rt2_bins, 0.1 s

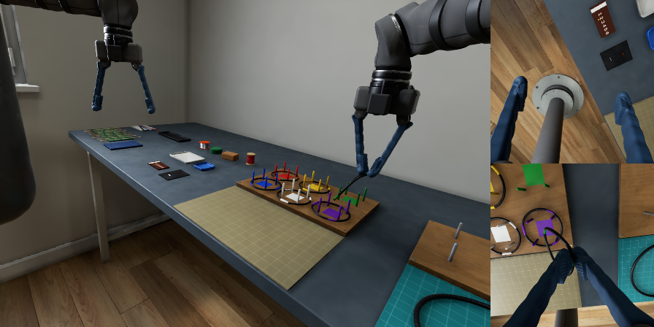R 608 -274 149, 1 0 -100, -20 -98 0, 3. L 480 338 210, 1 0 -100, 64 -77 0, 124. Camera 58 -290 301, 83 47 -31, 51 -86 8

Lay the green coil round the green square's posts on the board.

0 133 129 128 128 128 114 255 128 128 128 128 128 128 0
